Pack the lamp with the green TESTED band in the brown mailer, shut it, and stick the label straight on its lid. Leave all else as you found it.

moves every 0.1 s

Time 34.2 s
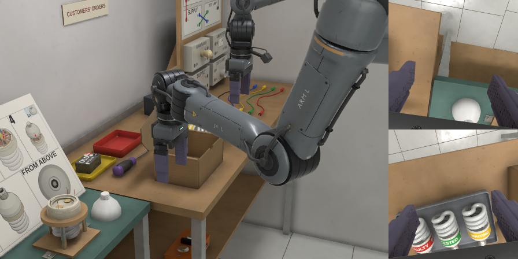C522 R535626633500600500462500408094e602530624 L486638525500600500462500408094e541593454

hold
R500497500 L500498500
R500491500e500491500 L500491500e500491500
R500484500e500483500 L500483500e500482500
R499478501e500478500 L499477501e500478500
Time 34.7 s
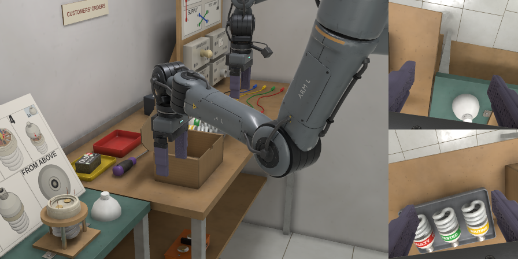C522 R535620633500600500462500408094e602526624 L486633525500600500462500408094e541589454

R500474500e501477500 L500474500e500479501
R500476500e501479500 L500477500e500480500
R500479500e500480500 L500480500e500480500
R500481499e500480500 L500481499e500480500
R500481500e500480500 L500481500e500480500
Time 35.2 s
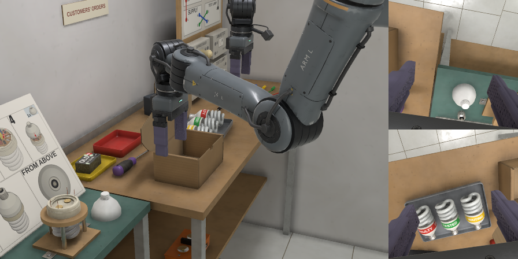C522 R535608633500600500462500408094e603514624 L486620525500600500462500408094e541578454

R500482500e500481500 L500482500e500480500
R500485500e499482500 L500485500e500480499
R500492500e499488500 L500492500e500486499
hold
hold
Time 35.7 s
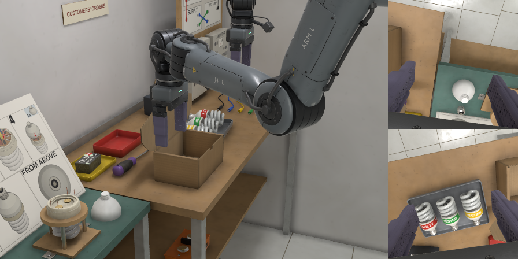C522 R535603633500600500462500408094e602507624 L486616525500600500462500408094e541570454

hold
hold
L500499500
hold
hold
Le496500497
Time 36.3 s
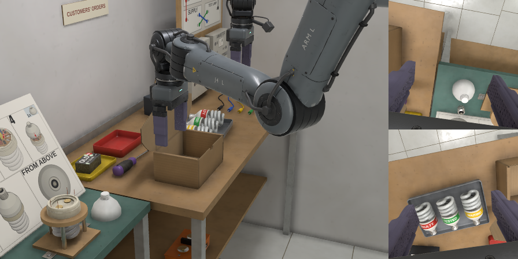C522 R535603633500600500462500408094e602507624 L486615525500600500462500408094e541570454

hold
Le495499498
R499500499500500500477 L500500499500501500460
R496504492500499501500 L498499492501508501460
R493509483501498502500 L496498483502517502460
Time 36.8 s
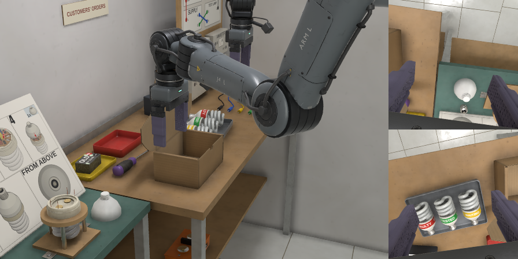C522 R534604631499600500463500407094e602507624 L486615523499600501454501411094e540570451

R490514474501497503500 L491498474503525503500
R487517469501497503500 L487498469503529503500
R485518466501497503500 L484499465501530503472
R485518466501496504500 L482499464500531503500e508505485
R485518466501496504500 L483498465500532502500e507504489
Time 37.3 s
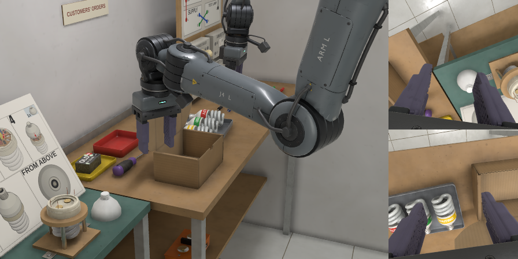C522 R527613613493600502469500405071e598513622 L478614505496600506413499450054e546574442

R486518467501496504500 L486496467499531502500
R485518466501496504500 L489493470498531502500
R486518467501496504500e485511494 L491489472497531501500
R486517468501497504500 L493484474496531500500
R487515470501497503500 L494481476496530499500
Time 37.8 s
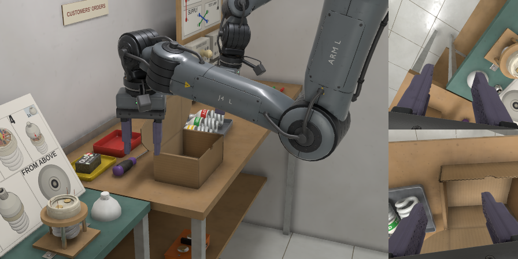C522 R519623595485599503476500403071e591520619 L473608488498600504400497508051e549575441

R490513476501497502500 L495482481496524498500
R492508484501498502500 L495484486497518499500
R497504492 L497490494498510499500
hold
L500500500
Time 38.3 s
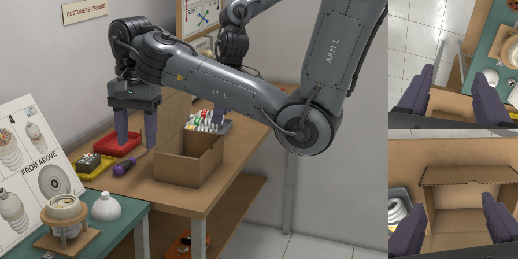C522 R517626589483599504478500402071e587524617 L471602483500600500405500530051e548574444

hold
hold
B504495499
B510485496
B518474493
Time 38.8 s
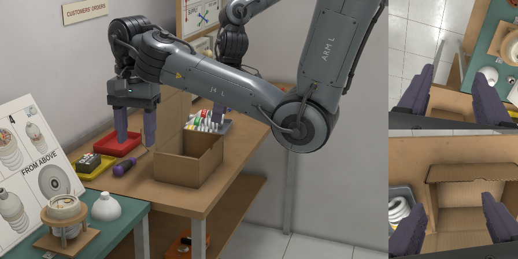C522 R516627594483599504477500403071e587524620 L470602489500600500405500531051e547574448

B524464490
B529456489
B532452488
B534450487
L500500500 B533451487
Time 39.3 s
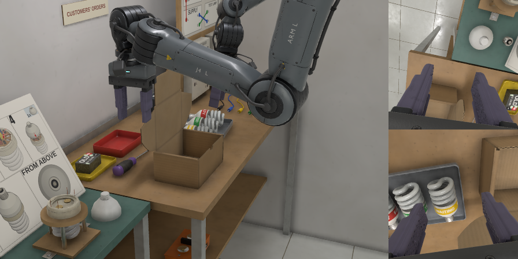C522 R516626628484599505473500404071e588524648 L465602525500600500406500535051e540574478

B530455488
B526461490
B521469492
B514480495
R500501498 B506491497
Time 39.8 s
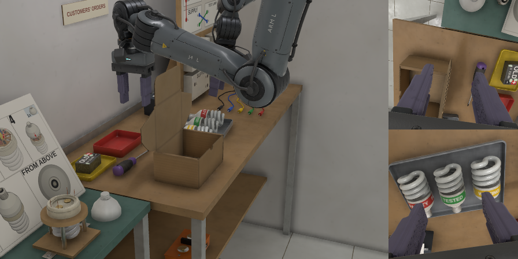C522 R516626651484599506470500405071e589524672 L462602550500600500407500538051e535574503

hold
hold
hold
hold
hold
R492510504 L499506500502500501500
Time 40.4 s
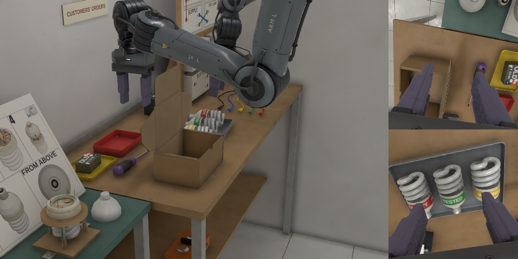C522 R517626650484599505470500405071e590524672 L463602549500600500407500538051e535574504

R483520510500499500500 L499512500503499503500
R477528512500498500500 L501515499
R475530514 L504515500500498500500
R479525511500499501500 L502513499498498498500
R485517508 L500509497498499498500
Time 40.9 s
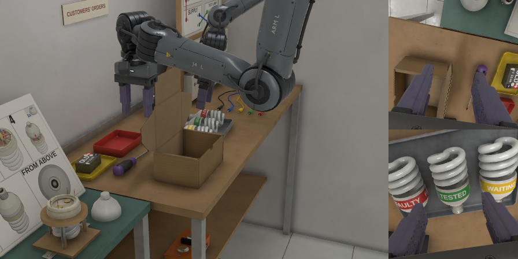C522 R505640656483599505472500404071e579531666 L463610549499600501407499536051e537575500

R492509505500499500500 L499504498499500499500
hold
hold
hold
R499511500
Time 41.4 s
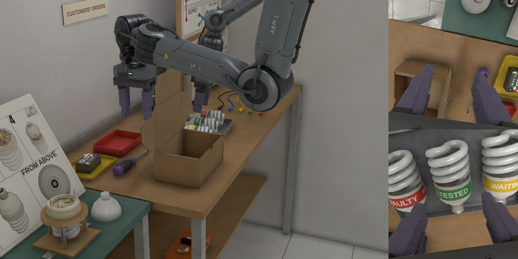C522 R503643658483598505473500404071e576533664 L463611549500600500407500536051e537575500

R498523500500501500500
R498527499
R497526500
R496525502e486510486
R496523501
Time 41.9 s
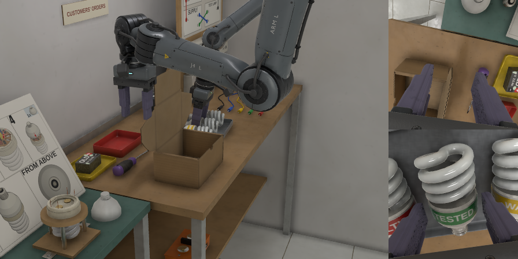C522 R501658658484599505472500404071e570539657 L463611549500600500407500536051e537575500

R496517501
R499512500
R499506501
R499503500500500500486
hold
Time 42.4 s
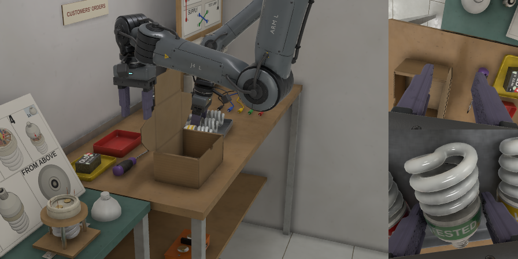C522 R500662658484599505472500404071e567543653 L463611549500600500407500536051e537575500

R500500500
hold
hold
hold
R500497500
R500484500500500500496
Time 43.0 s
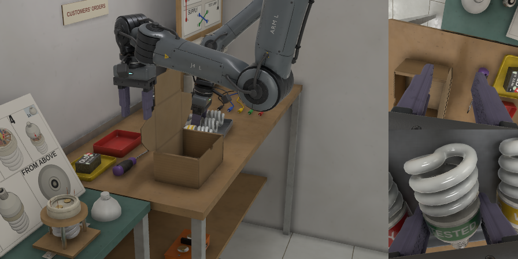C522 R501662658484599504472500404060e567542653 L463611549500600500407500536051e537575500

R500469501
R500457501
R502452498500498500500
R510455490501490500500e520474524
R519464480501482500500e522476521
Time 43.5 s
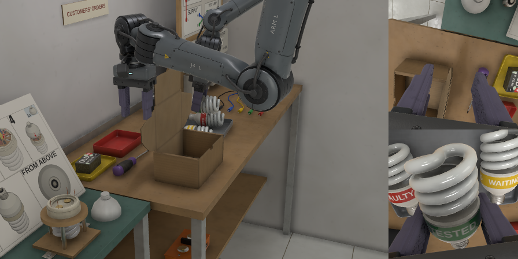C522 R502640656483598505478501402060e576531665 L463611549500600500407500536051e537575500

R527480473501476501500e524485515
R531493468501472501500e523491510
R533499466502470501500e520494507
R531500466502470501500
R525500463502470500500
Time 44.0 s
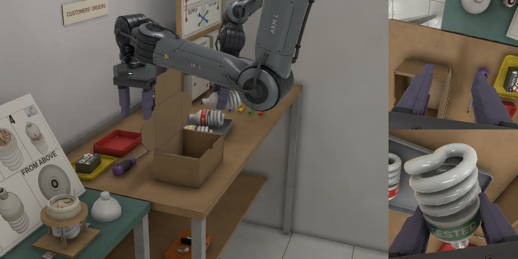C522 R519634640480598498530505405060e588525671 L463611549500600500407500536051e537575500

R515500459502471500500
R498500455501474501500
R484501453501478501500e468510488
R475501453501482500500e459511483
R472501455501484500500e457511479
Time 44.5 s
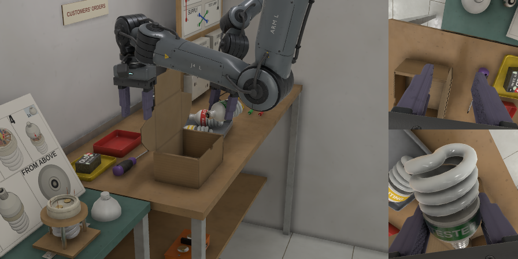C522 R517635615481598492570507429060e577530666 L463611549500600500407500536051e537575500

R470501457501485501500e458510477
R471501457501485501500
R472500456501485500500
R472500458501486500500
R478500467501488501500
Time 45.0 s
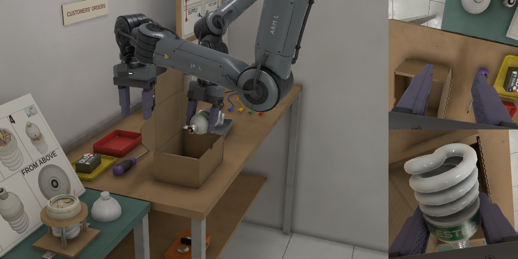C522 R501636590483598488587509452060e555535651 L463611549500600500407500536051e537575500

R485500477501492501500
R493500489501496500500
hold
hold
hold
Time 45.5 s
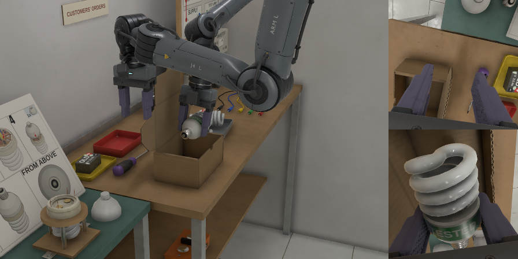C522 R498636584484598488591510459060e550536646 L463611549500600500407500536051e537575500

R498510501500499500500e498501497 L501503505500501500489
R497520501e498505492 L502506509500502500500
R497526501e500510490 L502506509
R497528501e499512488 L502505507500501500500
R497529502e499512487 L501503504500501500500
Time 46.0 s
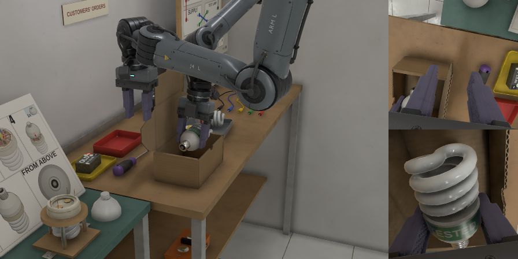C522 R496647584484598488591510460060e550539641 L464613552500600500407500538040e536575501

R496528502e499512486
R497526501e499511486
R498523501
R498517502
R499511501
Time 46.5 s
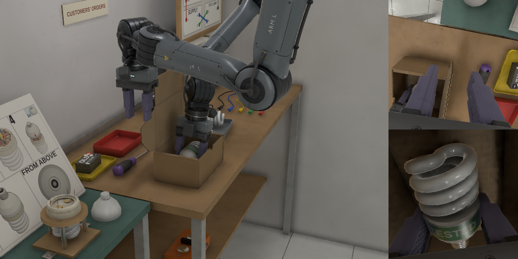C522 R495660585484598488591510460060e549545633 L464613553500600500408500538040e536575501

R500506500
R500503500500500500513
hold
hold
hold
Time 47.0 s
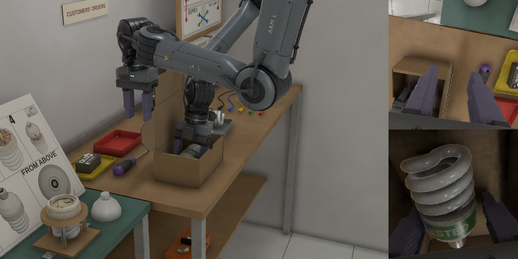C522 R494662585484598488591510460073e549546632 L464613553500600500408500538040e536575501

R500498500
R501486500
R503473499
R504462499
R506455499500500500467e501479524
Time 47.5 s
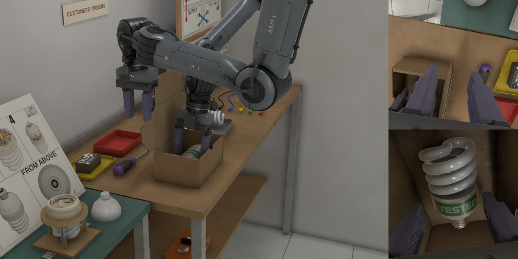C522 R496651585484598488591510460073e550542639 L464614553500600500408500538040e536575501

R507453503e501476524
R509454509501499499500
R514461520502499497500
R518468530502500496500
R519473537502500496500
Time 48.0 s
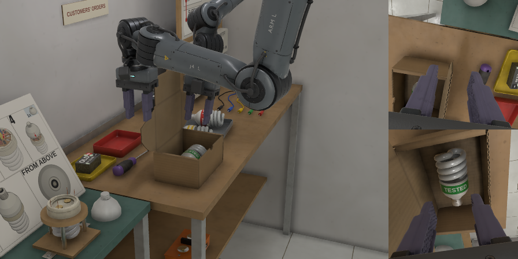C522 R502628593486599490592509461040e554529653 L464613553500600500408500538040e536575501

R519476539503500495500
R519477539503500495500
R516478540503500496500e517477521
R505481542503500496500
R492485542503499495500
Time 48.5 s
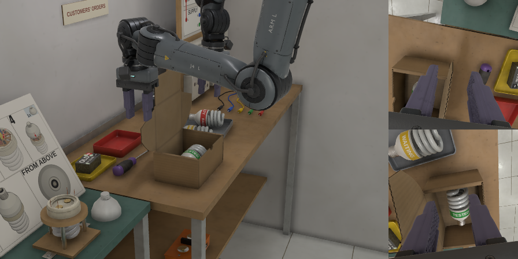C522 R510616616494600496592504461040e563518665 L464614553500600500408500538040e536574501

R479492539503499495500
R472498534502500496500
R474500524501500498500
R481500516502500499500
R490500508
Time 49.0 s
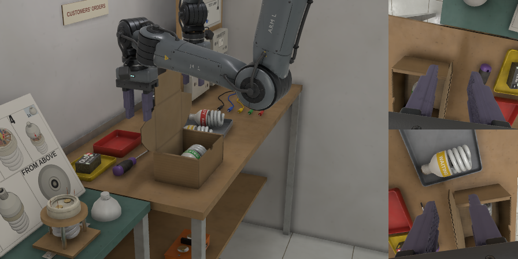C522 R497614632500600500593500462040e557514662 L464613553500600500408500538040e536575501

hold
R500500500500500500500
R500500500
R499501499500500500488 L501501502500500500489
R496506490 L505505510
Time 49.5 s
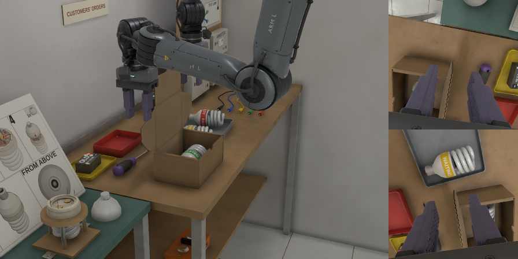C522 R496614632500600500593500462040e556514662 L464614553500600500408500538040e536574501

R493511482 L509510518
R494514484500499500500 L508514516500499500500
R496516491 L505516510
R498516496 L502516505
R499513499 L501514501
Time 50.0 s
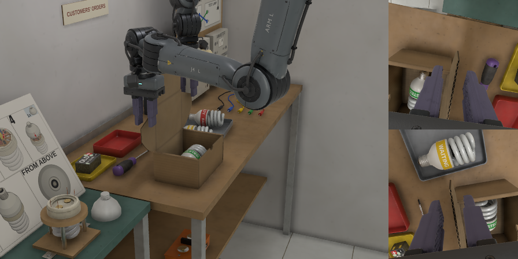C522 R494621626500600500593500463028e551519657 L467621560500600500407500537029e534574500

R500509500 L500508500
R501504499500500500472 L500504500500500500472
R500501500
hold
hold
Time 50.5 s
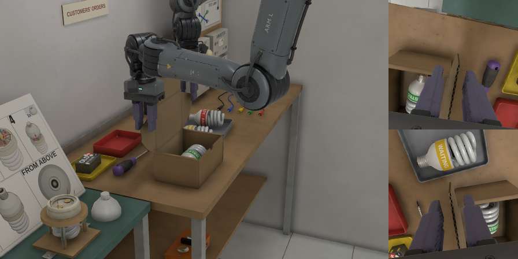C522 R494624626500600500593500463028e551521656 L467624560500600500407500537020e534574500

hold
hold
hold
hold
R501500500500501500500 L501500500500499500500
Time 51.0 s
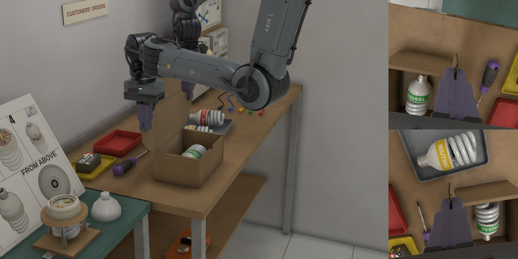C522 R494624626500600500593500463002e551521656 L467624560500600500407500537002e534574500

R503500498500507500500e502499502 L504500499500493500500
R506500496500515500500 L507500498500486500500
R508500494500520500500 L510500498500480500500
R509500493500523500500 L511500499500476500500
R509500492500525500500 L512500500500475500500
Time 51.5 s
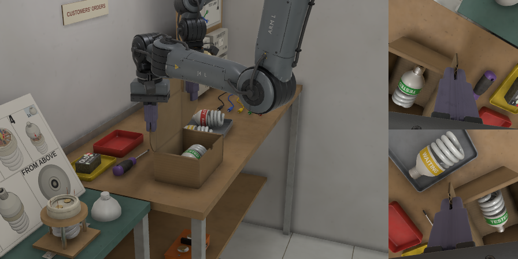C522 R498624623499600500575501434002e554522657 L472624559500600500400500504002e537575497

R508500490500526499500 L512500501500475500500
R507500489499525499500 L512500501500475499500
R506499489500525499500 L512500503500475499500
R505500488500525500500e501505498 L512500504500474500500
R504500488500525500500 L512500505500475500500
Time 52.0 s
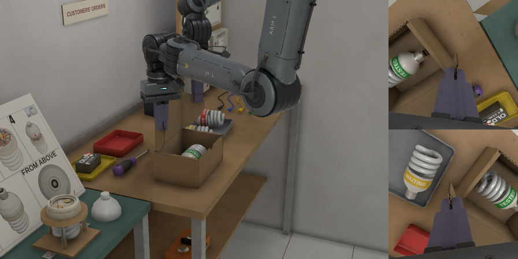C522 R501624618500600500535500407002e557527657 L478624560500600500410500457002e538576493

R504500487500525500500 L511500506500475500500
R503500487500525500500 L510500507500475500500
R501500487500525501500 L510500507501475501500
R501501487500525502500 L510501508501475502500
R502502487500524504500 L511502508502476503500
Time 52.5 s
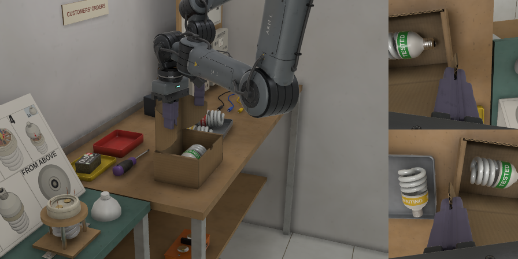C522 R503624611497600501487501401002e557531655 L484624564497600501441499420002e537576491

R502503487501523506500 L511503508504477505500
R504506486502521510500 L512506506506479509500
R507510487503518515500e518511504 L513509504508482513500
R510514489505510519500 L514513501510490517500
R511516492507503521500 L513515498510497520500
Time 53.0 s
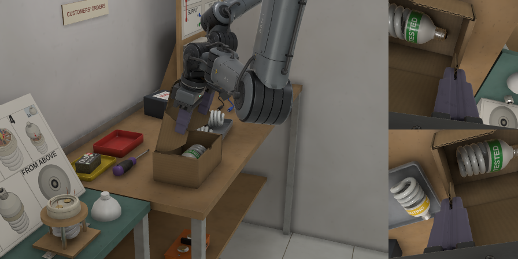C522 R506629605471595512458498409002e566538656 L490629566471595511468502405002e533575477

R511515494508499519500e522503510 L511514496508501519500e464489475
R510514496508497515500e502491508 L508513496505503516500e471491491
R508513498507496513500e485485502 L507512497504504515500e478493501
R507514498507496513500 L506513497504504516500e484495507
R507515498508496514500 L505514497504503516500e492499511
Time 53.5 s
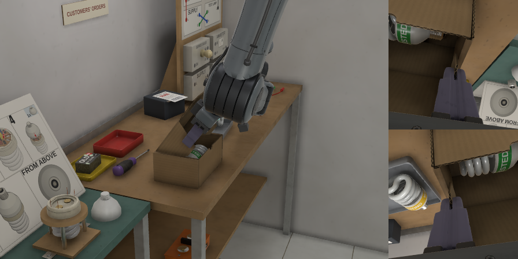C522 R510636604444579523461499408002e564534658 L495637563444580523464501407002e518571471

R506515499508497513500e461501471 L503513498504503515500
R503512499506498510500e493522478 L502510499503502512500
R503509500505498508500e515533486 L502507500503500510500
R503507501504499506500e520531489 L502505501503500507500
R502504501502499503500e513517494 L501503501
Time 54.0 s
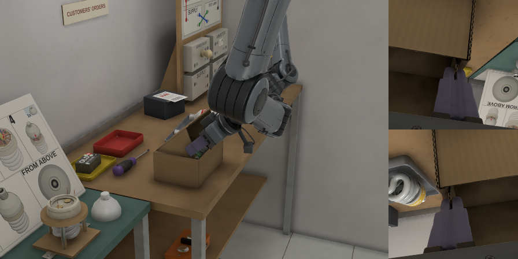C522 R512641604430566528463501407002e559543646 L496641563430566528462499408002e521572476

L500502500500500502518
R500501500
R501501500500500500500
hold
L501500500
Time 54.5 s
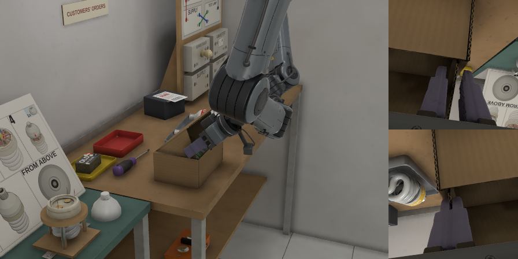C522 R512641604430565528464501407002e560545646 L495641563430566528462498408020e521572476

hold
L503497499
L512489495e507501494
L518483487501501499500e516502483
L510483473501502498500e516498462
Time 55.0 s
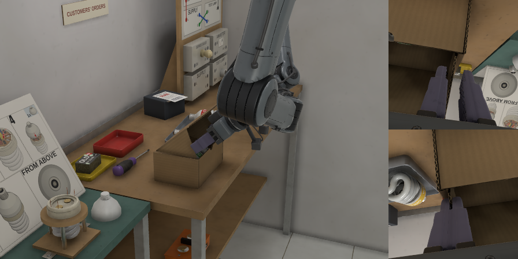C522 R512641604430565528464501407002e560545646 L501636559431566529461500408020e525573473

L494488462502503496540e505489446
L480492462503506493540e481475438
L473495473505508490540e461463443
L472497491506510488540e455460459
L475498506506511487540e461465474
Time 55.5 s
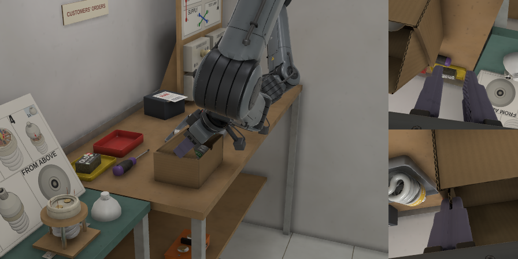C522 R512641604430565528464501407002e560545646 L490633546448573543449514415035e514559444

R500500500 L476499512506511487540e469471484
L474499514506512485540
L471498515506513483528
L469498516506514482500
L466498519508516480500
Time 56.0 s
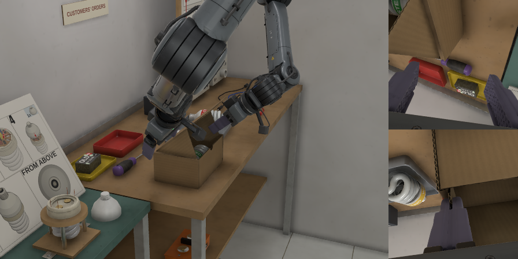C522 R512641604430565528464501407002e560545646 L474632554483577561438540432085e499547441

L465498525509517478500
L474501534508516479500
L489505543507513482500
L504510546505510487500
L514513546503507491500
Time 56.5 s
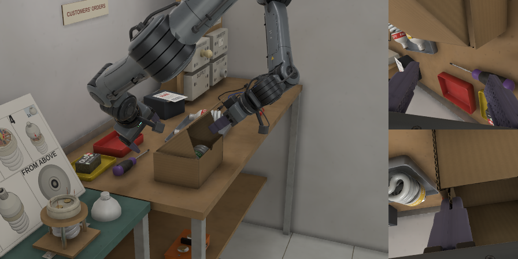C522 R512641604430566528464501407002e560545646 L467635575523567571442568455085e487550468

L522513543502504494500e499508546
R500500500500500500518 L526511538501503497500
L523508527500501499500
L518505517
L509503507
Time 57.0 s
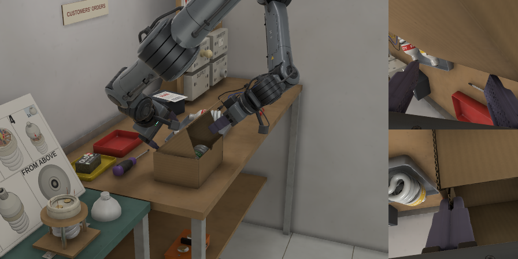C522 R512641604430566528464502407004e560545646 L478639591529564571444571458085e488554485

hold
hold
R500500500
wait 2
R511490495e505503501
R524478492498499499500e514506504
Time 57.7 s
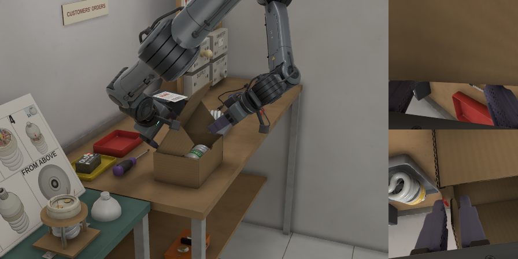C522 R514639603430566528464501407020e561545646 L478639591528564571444571458085e489554485

R534471496494498496500e529497523
R535467501491496493480e544484540
R524464500489496492500e550474544
R511465495488496493500e545467540 L500500500
R504466492489495493500
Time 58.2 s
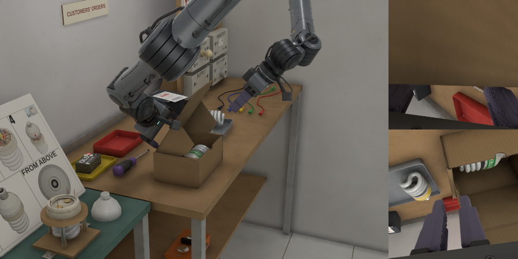C522 R528622601438577512469490405020e582536664 L478639591528564571444571458085e489554485

R498470491490495494500
R494474491492496494500
R492476491492497494500
R490477491492497495500e498484506
R488477489492497495500
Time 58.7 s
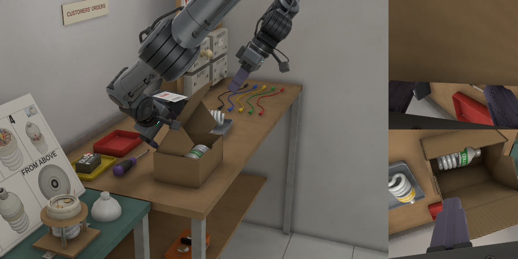C522 R525607596446584495474478406000e590523673 L478639591528564571444571458085e489554485

R483476486492497494500
R481477484492496493500
R472482479493497493500
R463488473493497494500e448493484
R465492474494497495500
